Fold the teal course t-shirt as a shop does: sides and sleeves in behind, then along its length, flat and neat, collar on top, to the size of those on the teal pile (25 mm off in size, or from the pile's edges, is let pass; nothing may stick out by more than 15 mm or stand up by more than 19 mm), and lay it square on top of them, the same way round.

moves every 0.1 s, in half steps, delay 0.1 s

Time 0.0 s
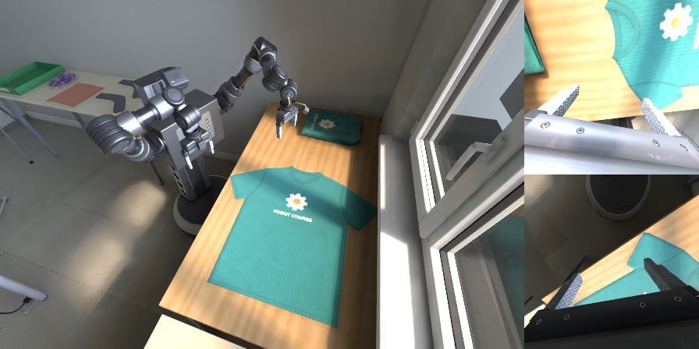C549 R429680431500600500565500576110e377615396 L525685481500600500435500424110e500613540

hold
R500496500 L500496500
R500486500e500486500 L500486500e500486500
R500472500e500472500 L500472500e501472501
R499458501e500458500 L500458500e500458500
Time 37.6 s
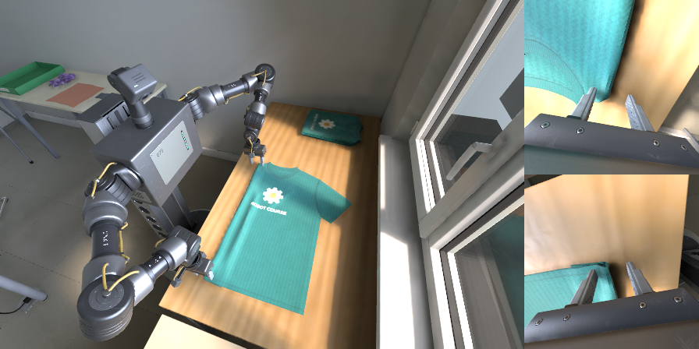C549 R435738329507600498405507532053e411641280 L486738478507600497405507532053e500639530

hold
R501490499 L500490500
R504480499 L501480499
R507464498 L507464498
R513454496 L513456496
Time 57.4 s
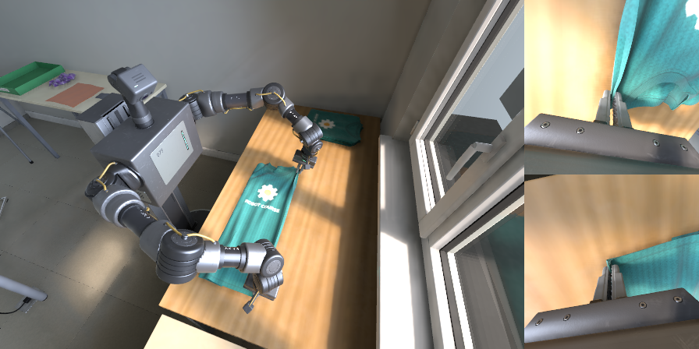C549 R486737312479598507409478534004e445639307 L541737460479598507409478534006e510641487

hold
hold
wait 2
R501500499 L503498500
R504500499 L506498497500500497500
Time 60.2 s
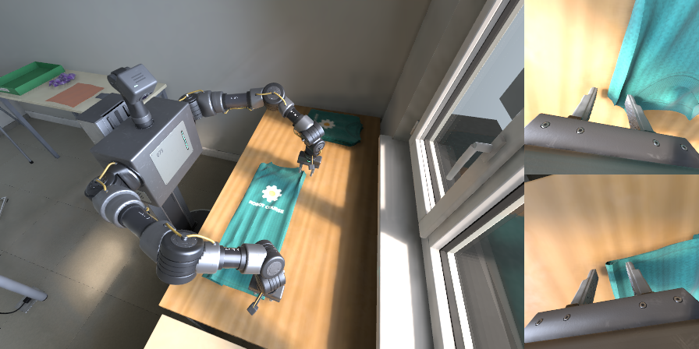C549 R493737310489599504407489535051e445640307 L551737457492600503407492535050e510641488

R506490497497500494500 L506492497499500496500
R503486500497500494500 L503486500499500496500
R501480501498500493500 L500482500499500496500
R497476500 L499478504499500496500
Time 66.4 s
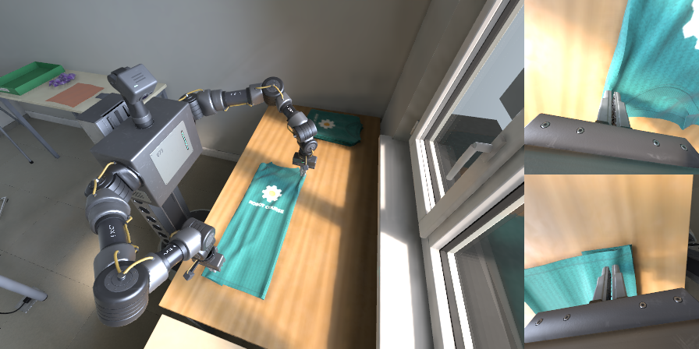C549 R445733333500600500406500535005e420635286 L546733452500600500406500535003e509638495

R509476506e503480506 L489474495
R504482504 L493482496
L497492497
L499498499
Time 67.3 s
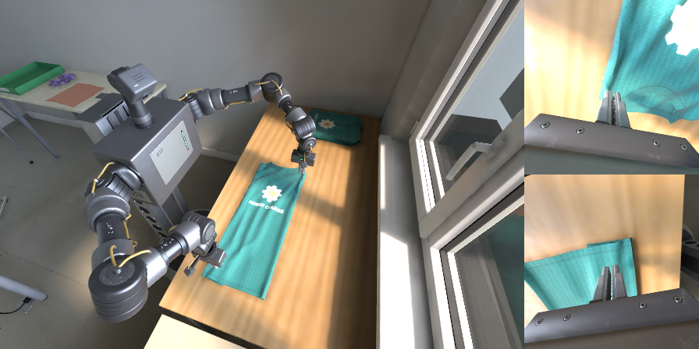C549 R447727334500600500406500535005e420630287 L544727451500600500406500535003e508634495

R527500487
R535500484
R546500478
R556498474
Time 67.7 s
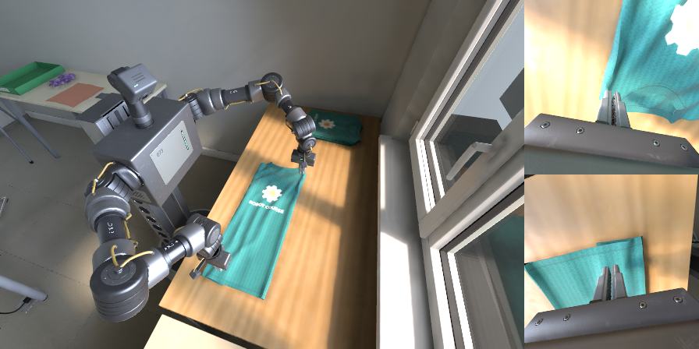C549 R453728331500600500406500535005e421631287 L544727451500600500406500535003e508634495

R565498471
R566500469e520498514
R569500469e523496517
R569500469e524498518
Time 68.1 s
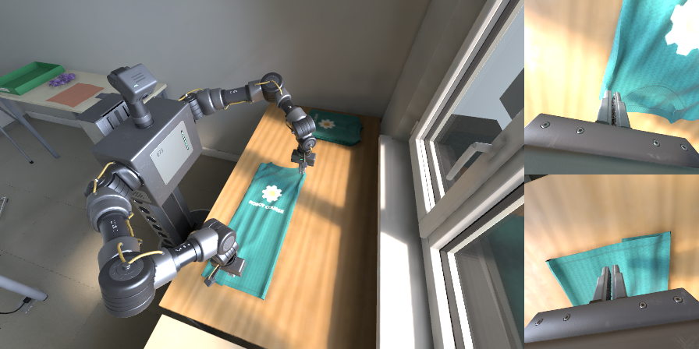C549 R466728325499600500406500535005e424631289 L544727451500600500406500535003e508634495

R566502472
R565506471
R567516471
R566526472
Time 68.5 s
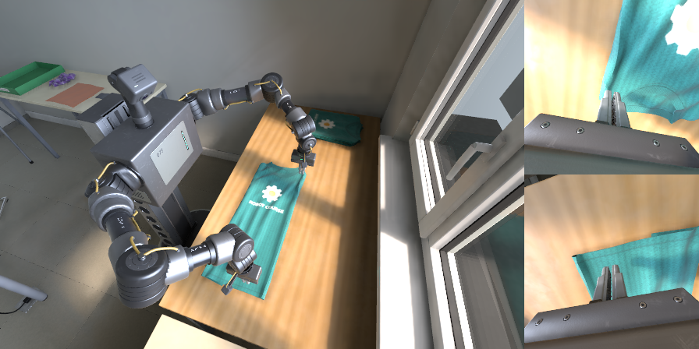C549 R479728319499600500406500535005e430632294 L543727451500600500406500535003e508634495

R559534476
R549538481
R538538487
R527534490
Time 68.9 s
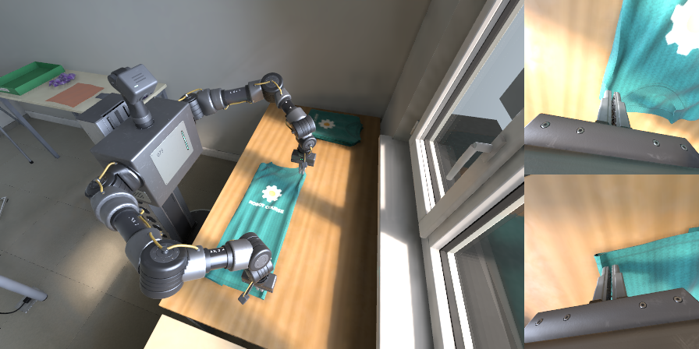C549 R491735315499600500406499535005e437637299 L544728451500600500406500535003e508634495

R517526494
R511518497
hold
hold
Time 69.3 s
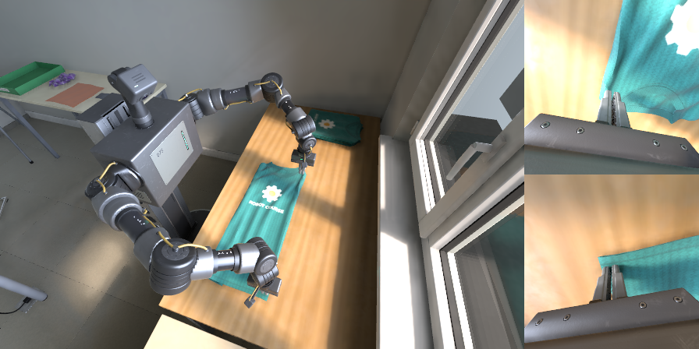C549 R494740313500600500406500535005e441642302 L544727451500600500406500535003e508634495

hold
hold
R500492500
R500480500
R500466500e494474497
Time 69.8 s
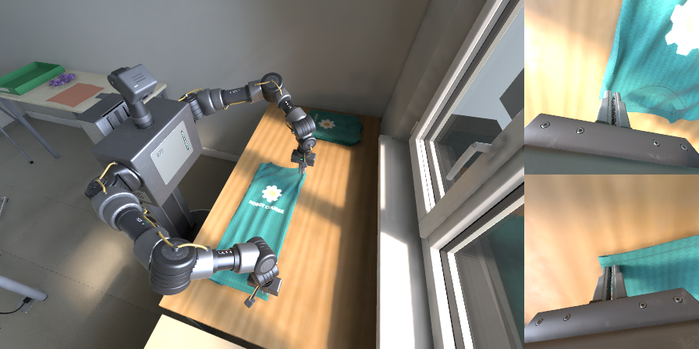C549 R494739313500600500406500535005e441642302 L544728451500600500406500535003e508634495

R500458500e493464499
R497456503
R497460506
R492464514
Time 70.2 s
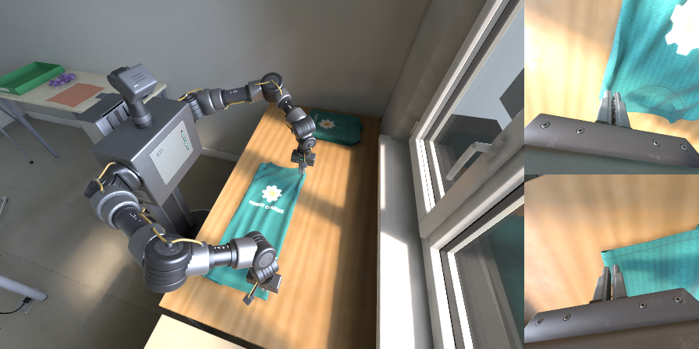C549 R494731314500600500406500535005e440636302 L543728451500600500406500535003e508634495

R485468524
R479470533
R475474540
R478482537
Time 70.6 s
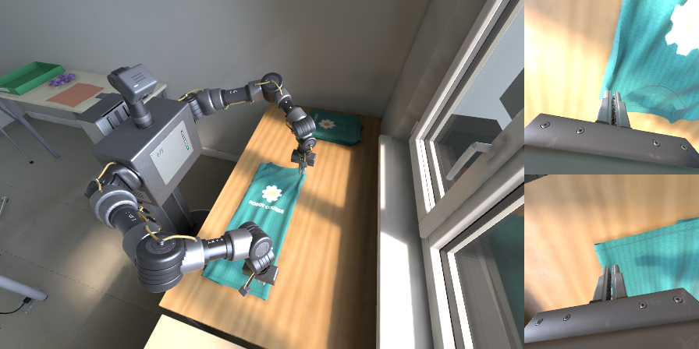C549 R491725319500600500406500535005e438631301 L544727451500600500406500535003e508634495

R483488529
hold
R497498506
hold
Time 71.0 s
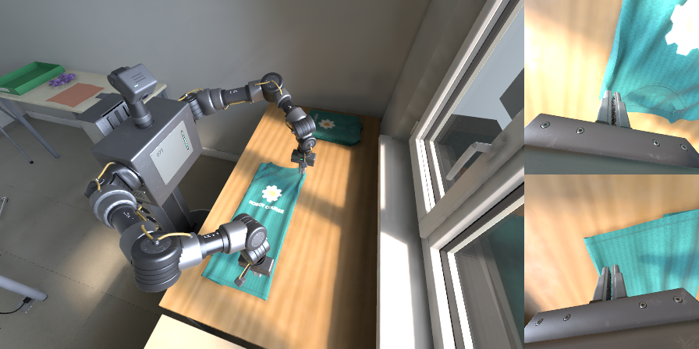C549 R488722324500600500406500535005e437629301 L544727451500600500406500535003e508634495

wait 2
B500500502
B499500510
B496500526
L499500504 B493500545
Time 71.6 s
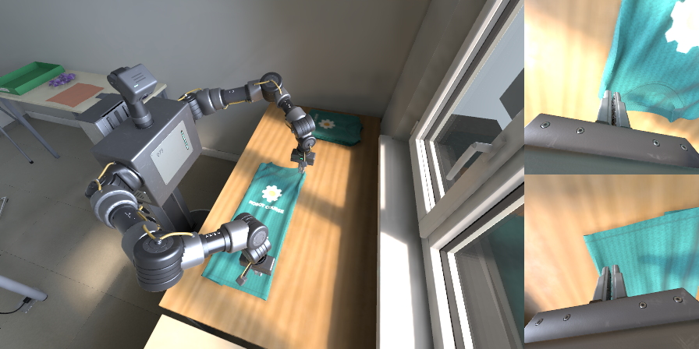C549 R490723326500600500406500534005e438629301 L543727453500600500406500533003e508634496

R500498506500498500500 L499500507 B491500559
R502496507 B490499566
L500500503 B490499565
L500498500 B491500558
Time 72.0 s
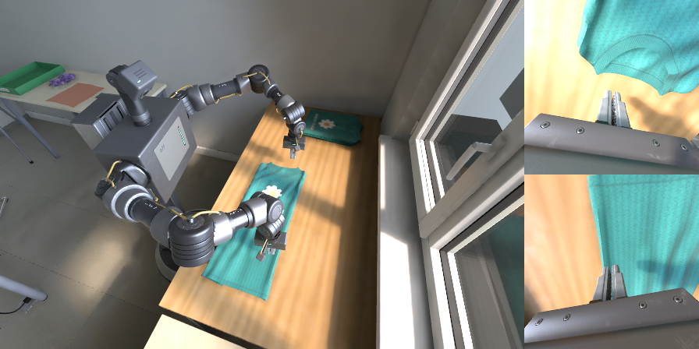C549 R503722348500600500401500516005e454629313 L533728483500600500401500517003e493634517

B494500543
R499502496 B496500526
L500500494 B495500512
R499502496 L501500493 B485500508
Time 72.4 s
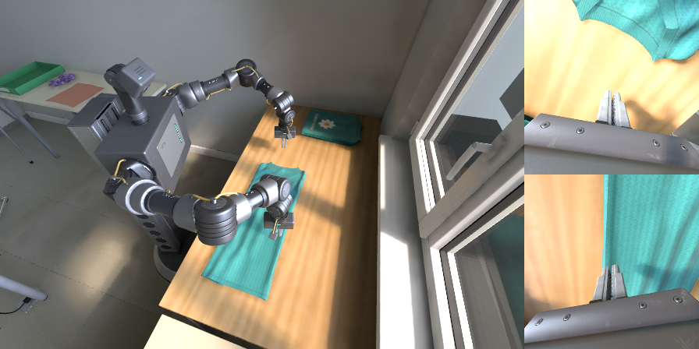C549 R509722363500600500400500505005e467629325 L525727501500600500400500506003e478634533

B472500514
R493494499 B465499519
R489490503 B472499517
B485500508
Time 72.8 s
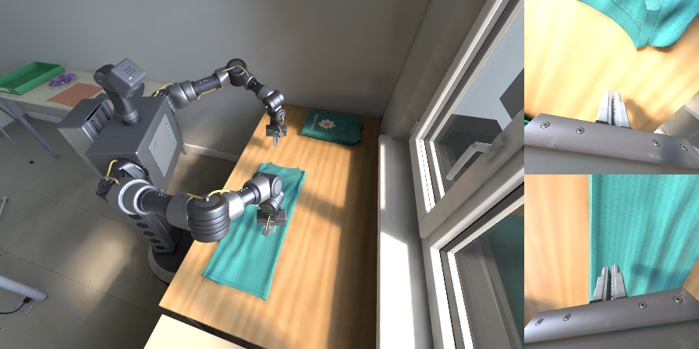C549 R500722368500600500400500501005e461629329 L511727506500600500400500502003e466634536

hold
hold
hold
hold
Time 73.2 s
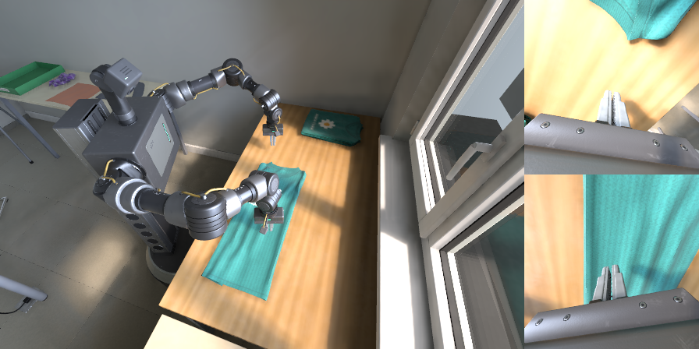C549 R500724369499600500400499501005e458629330 L509728507500600500400500501003e460634538

hold
hold
hold
R501502499500502500500
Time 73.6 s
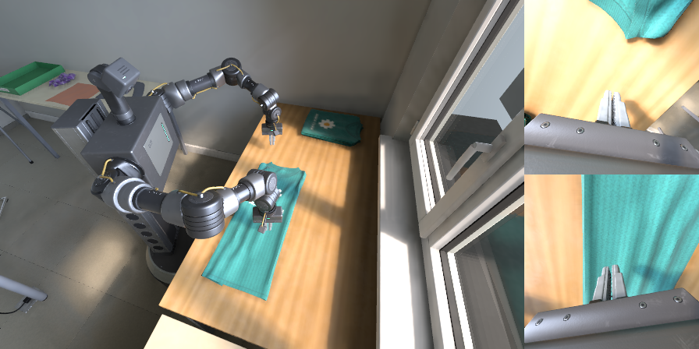C549 R499722369500600500400500501005e458629330 L508727507500600500400500501003e460634538

hold
R497498500500500500500 L497498500500500500504
R500500500500498500500 L497498497
R501500501500496500504 L497498492500498500503
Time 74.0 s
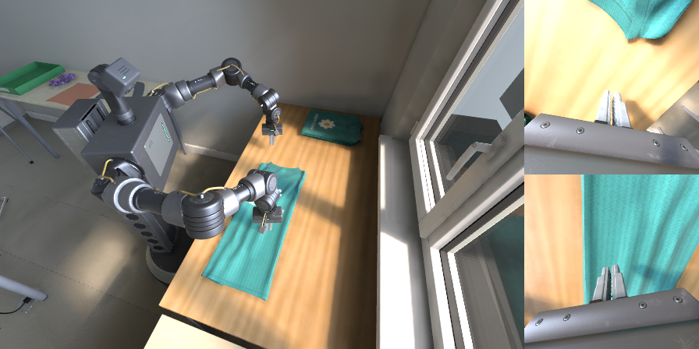C549 R499722369500600500400500501005e458629330 L508727507500600500400500501005e460634538

R504498504500494500500 L496496485500494500500
R503496506500492500506 L493492476500490500504
R504494507500488500500 L488490466500488500500
R506494508500484500504 L484488456500486500504
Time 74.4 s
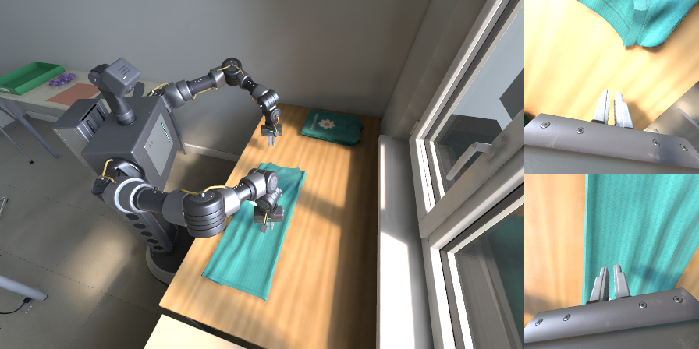C549 R500722370500600500400500497011e459629331 L507726504500600500400500496010e461634537

R509494511500482500500 L479488447500482500500
R509494514500478500504 L476486441500480500504
R509494514500476500500 L476486435500478500500
R510494513500478500504 L476486435500478500504
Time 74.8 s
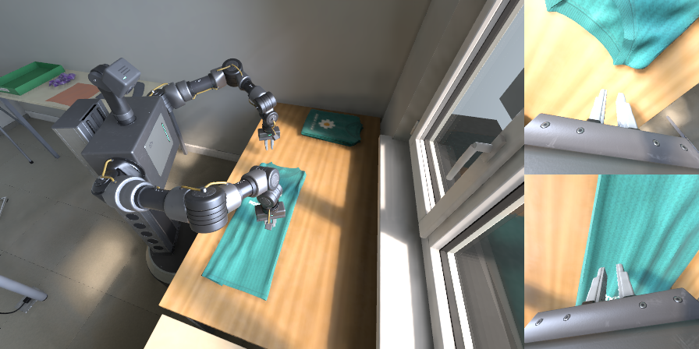C549 R501721373500600500402500482019e460628334 L503724493500600500401500484018e462633533

R512496514500478500500 L476488432500476500500e511486460
R510496515500476500504 L476490432500476500504e508474457
R509496514500476500500 L475490434499478501500e509480453
R509496514500476500504 L473492433499478501504
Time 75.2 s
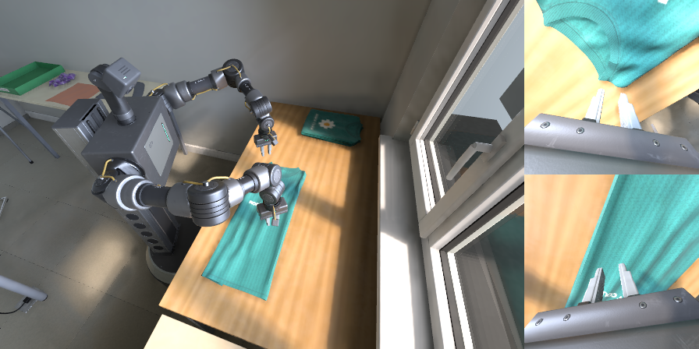C549 R503720376500600500406500467027e461627337 L498721479501600500406501467026e464631526

R510498515501476499500 L475492434500478500500
R512500514501478499504 L475496434500476500504e508488449
R510500513500478500500 L475496434500476500500e505482446
R509498514500476500504 L475496431500476500504e505488446
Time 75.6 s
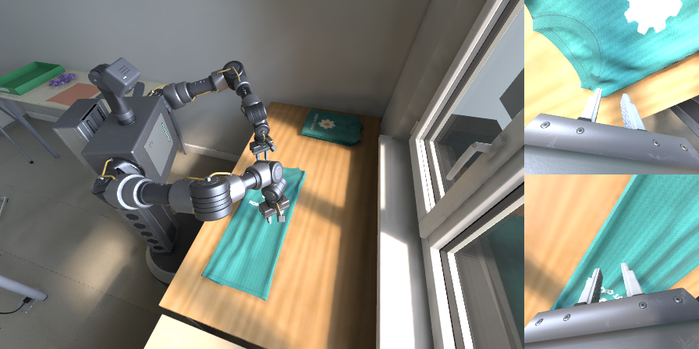C549 R506720378500600500412500452035e462626341 L493720465500600500412500452034e466629517

R509498514500476500500 L475498434500478500500
R510500515500476500504 L475500434500478500504
R510504515499478499500 L476502435499478501500
R510504513499478499504 L478502434499478501504e502504446
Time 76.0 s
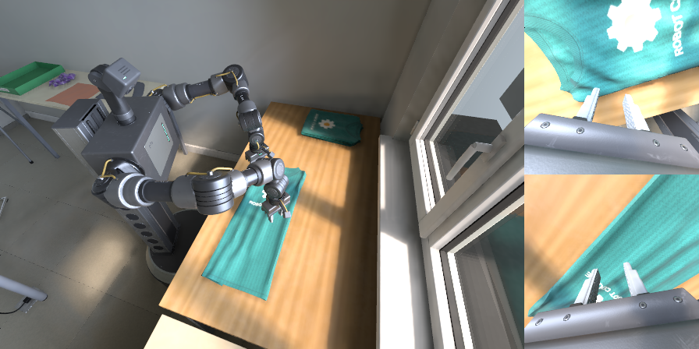C549 R507720381500600500422500437043e463626345 L488720452500600501421501439042e467628505

R510504513500478500500 L476502432500476500500e499498441
R510504513500478500504 L473504433500476500504
R509506514500478500500 L472506431500478500500
R509508514500476500504 L475508434500478500504
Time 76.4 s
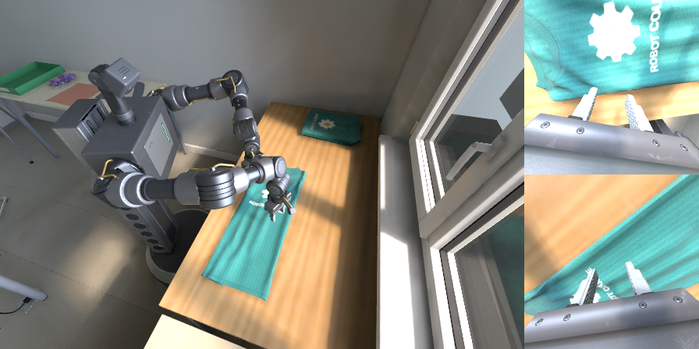C549 R510721384500600500433500426051e464626349 L483721438500600500432500426050e467629494

R509508514500476500500 L478508434499478499500
R510510513500478500504 L476508432499476499504
R509510514500478500500 L473510433500476500500
R512510514501478499503 L475510434500478500503
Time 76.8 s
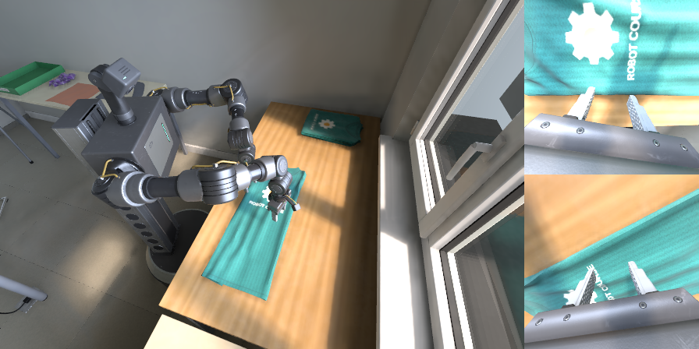C549 R511723387500600500446500416059e465627353 L478722424500600500446500416058e467633482

R509510511501480499500e506514511 L478512440500480500500e486512442
R507510510500482500500e506516511 L479512444500482500500e485508449
R504510510500484500500 L482510452500484500500
R506506508500488500500 L485508463500486500500
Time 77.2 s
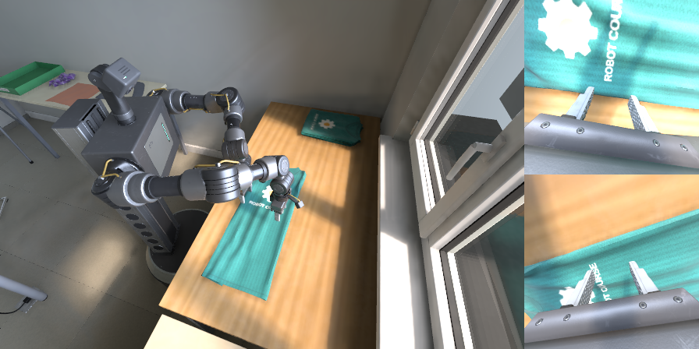C549 R513725389500600500458500409062e466629356 L474725412500600501458500409061e464635469

R504504507500490500500 L490506473499490499500
R503504506500494500503 L493504482499494499503
R501502504500496500500 L496502490
hold
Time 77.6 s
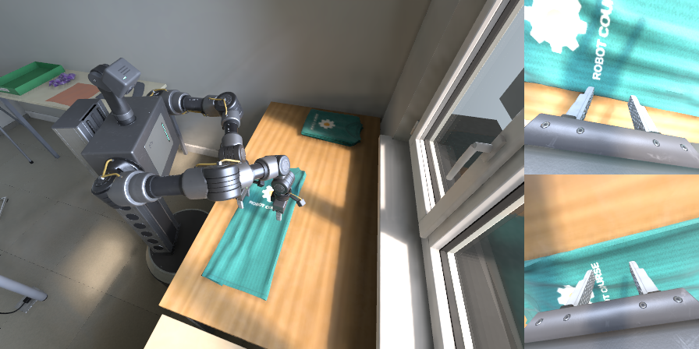C549 R514726390500600500464500407064e467630358 L472726407500600500464500407064e462637464

hold
L500500500
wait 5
L501500499
hold
hold
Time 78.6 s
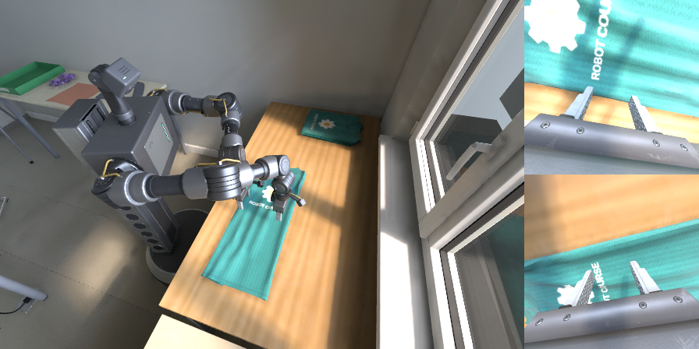C549 R514726391500600500464500407065e467630358 L472726406500600500464500407064e462638463

R500502500 L500502500
R499512499 L499512499
R500524497 L499522499
R500534497 L500532497
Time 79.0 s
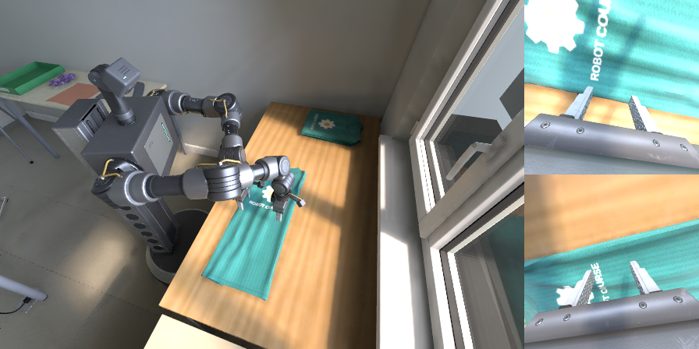C549 R514727390500600500464500407065e467631358 L472728406500600500464500407064e462638463

R503540497 L501538499
R501540499 L501540499
R501536499e504538493 L501536499
R501530499e504536496 L500530497
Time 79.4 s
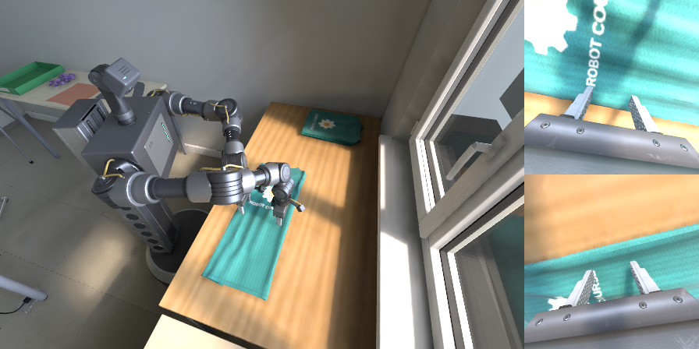C549 R514735390500600500464500407065e468636359 L472735406500600500464500407064e462644462

R500526497e503528494 L500524497
R500516497e501516499 L501518499500500500497
R500512500499500499497 L500512500
R500508500500500500496 L500506500
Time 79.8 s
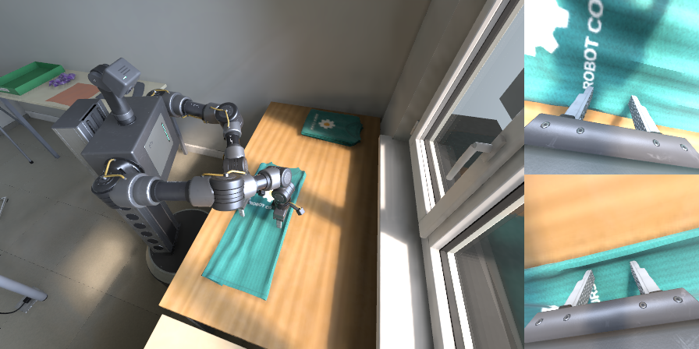C549 R515740389500600500464500407065e468642358 L472740405500600500464500407061e461647460

R499506501500500500509 L500506500
R500506500
hold
hold
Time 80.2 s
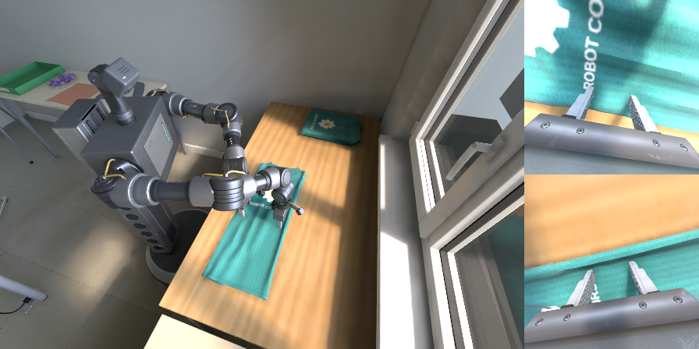C549 R515740389500600500464500407063e468643358 L472740405500600500464500407061e461648460

L500506500500498500503
hold
hold
hold
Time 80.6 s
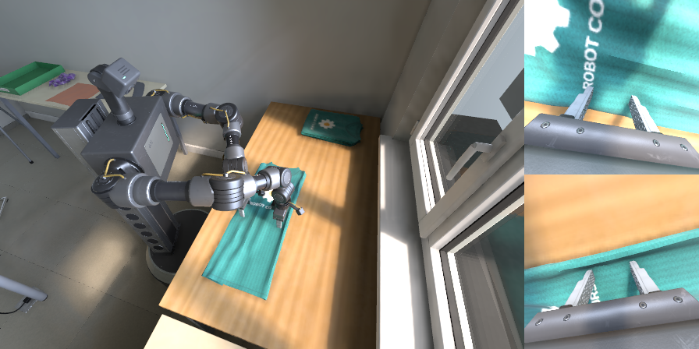C549 R515740389500600500464500407063e468643358 L472740405500600500465500406064e461648460

hold
R499506499500500500496 L500504500500500500495
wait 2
R500506500
R500506500501500501496 L500506500501500501496
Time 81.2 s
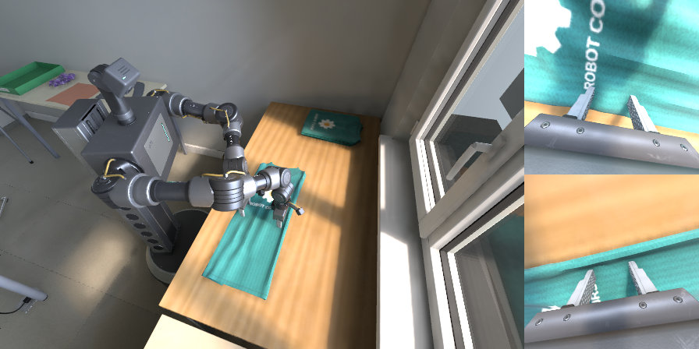C549 R514740389501600500464500407060e468643358 L472740405501600500465500406059e461648460

hold
R500506500500500500497 L500504500500500500497
hold
R500506500500500500497 L500506500500500500497
